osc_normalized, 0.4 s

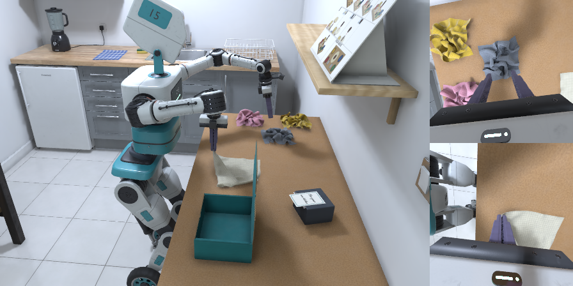R 311 11 865, 0 -1 -100, 100 2 0, 3. L 579 297 943, 20 1 -98, 3 -100 0, 56. Base. Camera 515 -1454 1673, -12 88 -47, 99 14 0

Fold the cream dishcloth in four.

[-0.139, 0.008, -0.242, -0.002, 0.000, 0.006, 1.00, 0.000, 0.000, 0.000, 0.000, 0.000, 0.000, 0.12, 0.000, 0.000, 0.000]
